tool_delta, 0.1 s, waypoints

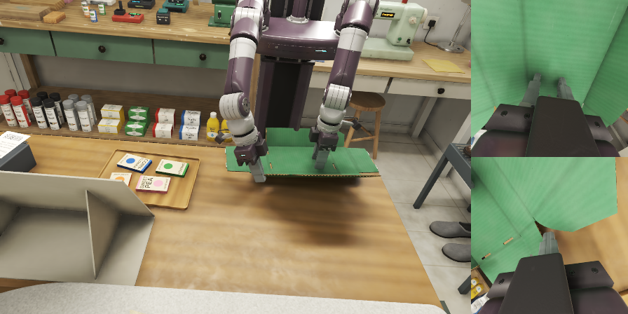R 112 620 694, 38 91 -15, -34 -1 -94, 0. L 307 638 807, 0 100 0, 2 0 100, 36. Base. Camera 1473, 4 62 78, 100 -7 0

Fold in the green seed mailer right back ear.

R507485483501491481500 L499502511500500500501 B500500500
